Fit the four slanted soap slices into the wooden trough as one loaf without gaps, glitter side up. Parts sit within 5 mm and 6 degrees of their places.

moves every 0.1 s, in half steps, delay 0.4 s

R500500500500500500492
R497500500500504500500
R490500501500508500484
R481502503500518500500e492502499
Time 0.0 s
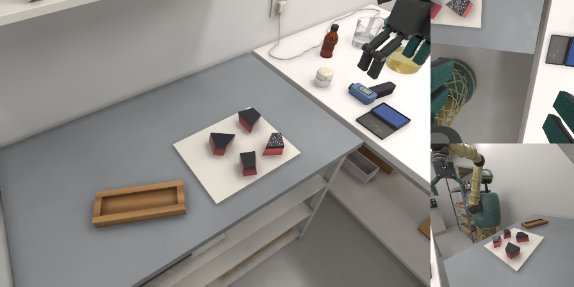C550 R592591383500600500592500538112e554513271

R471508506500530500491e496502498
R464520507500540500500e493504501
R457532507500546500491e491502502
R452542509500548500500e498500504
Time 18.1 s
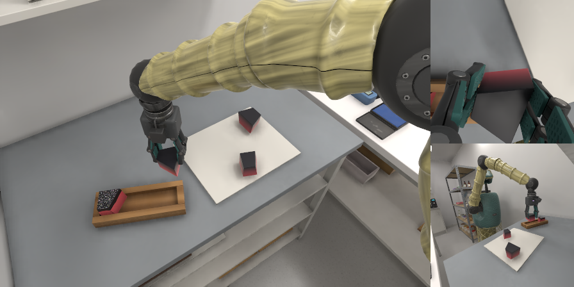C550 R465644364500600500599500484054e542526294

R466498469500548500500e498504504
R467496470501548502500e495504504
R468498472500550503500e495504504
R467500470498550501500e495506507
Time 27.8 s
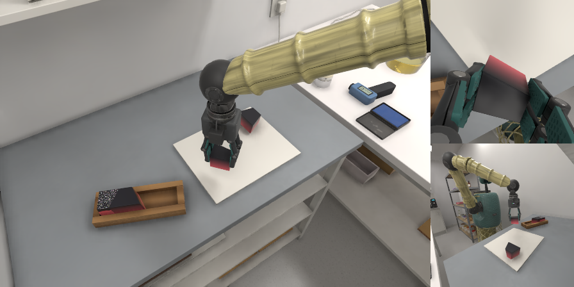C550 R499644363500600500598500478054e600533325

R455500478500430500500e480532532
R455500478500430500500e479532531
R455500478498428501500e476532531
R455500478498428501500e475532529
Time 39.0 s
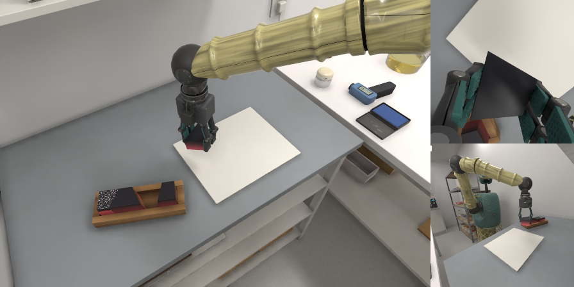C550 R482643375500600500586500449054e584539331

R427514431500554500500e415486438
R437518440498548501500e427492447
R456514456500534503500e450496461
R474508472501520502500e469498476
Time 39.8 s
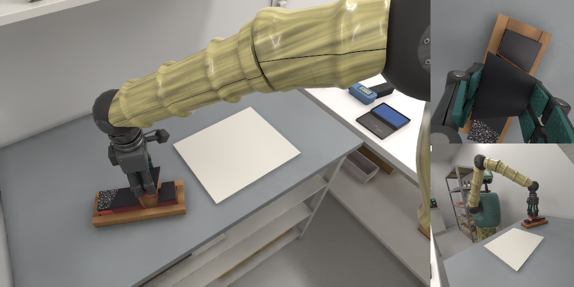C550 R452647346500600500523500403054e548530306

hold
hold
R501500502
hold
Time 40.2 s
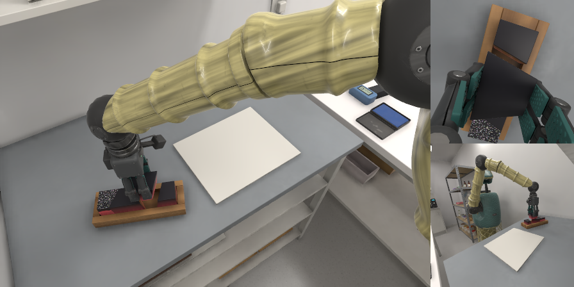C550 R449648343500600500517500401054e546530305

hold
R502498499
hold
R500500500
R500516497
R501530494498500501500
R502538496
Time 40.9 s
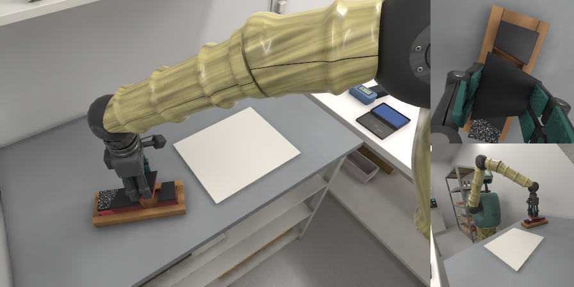C550 R450648343500600500517500401054e546530305

R502534499
R500526500
R500514503
R500508503e499506508
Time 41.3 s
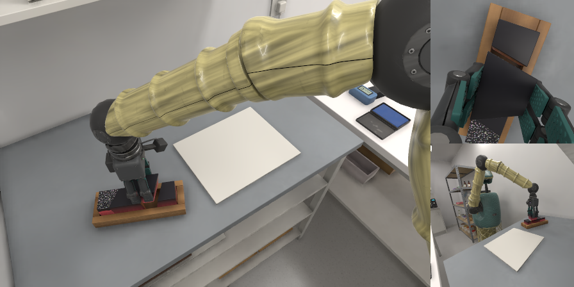C550 R450651343500600500517500401054e545531305

R500506500
R500506500
R500508500
R500510500
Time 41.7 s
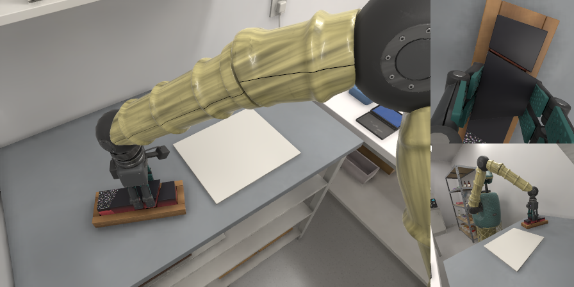C550 R450657343499600500517500401054e543532307

R500514500
R500512500
R500510500
hold
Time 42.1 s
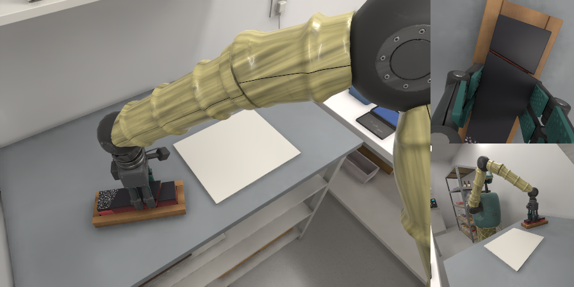C550 R450659343499600500517500401054e543533308

hold
hold
R500500500500500500512
hold
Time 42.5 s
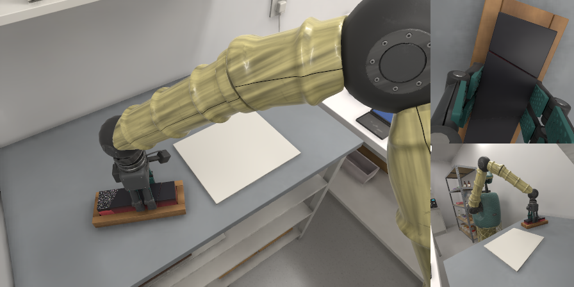C550 R450662343499600500517500401054e542534308

hold
hold
R499494498
R500484500
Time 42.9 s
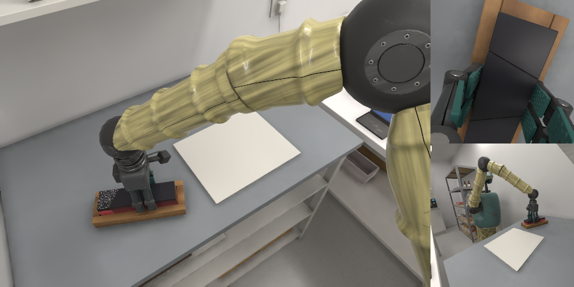C550 R450662343499600500517500401057e541534308

R502466499500500500514
R502444496e524480488
R508422488e536470480
R518410475e546460467
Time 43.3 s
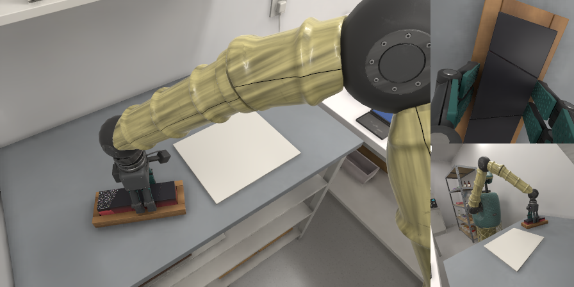C550 R450661343500600500517500401066e542534308

R526408463e552456459
R533416452e554456455
R531436456e546466462
R521458469e531478474
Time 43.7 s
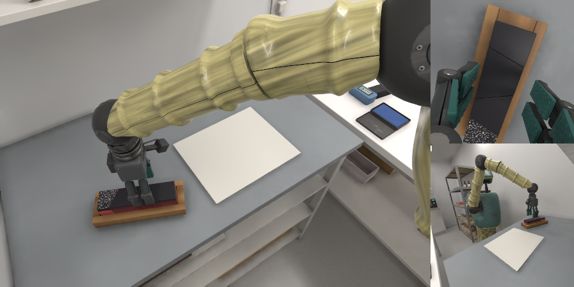C550 R451648342499600500517500401066e547530305

R510480484e517490489
R503492495
hold
hold
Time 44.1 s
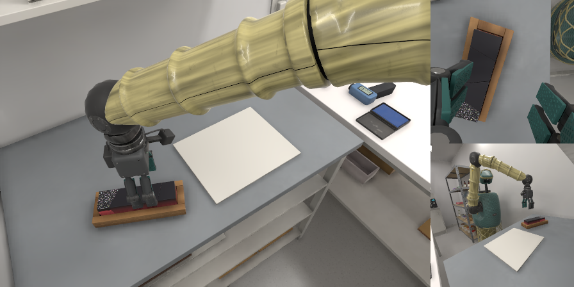C550 R458631332499600500517500401080e558520296

hold
hold
hold
hold
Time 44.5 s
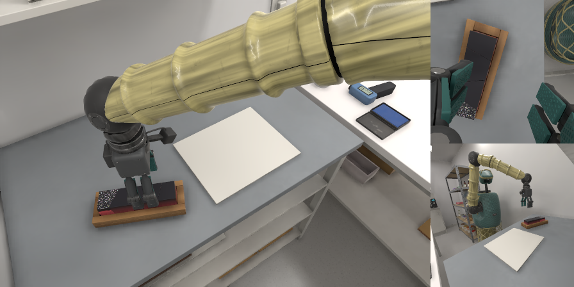C550 R459629331499600500517500401080e560519294

hold
hold
hold
hold
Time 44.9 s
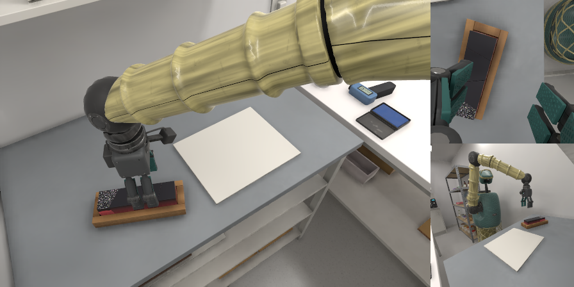C550 R459629331500600500517500401080e560519294

hold
hold
hold
hold
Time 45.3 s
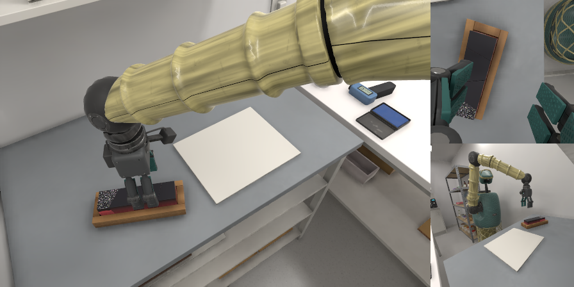C550 R459629331500600500517500401080e560519294

done
